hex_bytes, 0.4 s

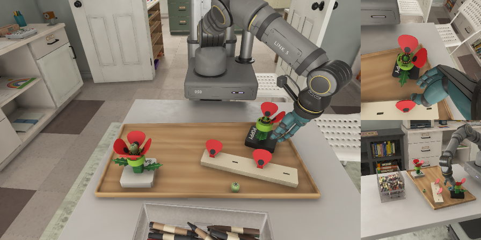R 253 417 471, -60 80 -5, 68 54 50, 22, tips 13 22 104, 17 57 105, 3 57 105. Base. Camera 518, -3 59 81, 100 5 0

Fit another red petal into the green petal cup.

7757D096F9576D94A3B7E800800800800800800800800800800800800
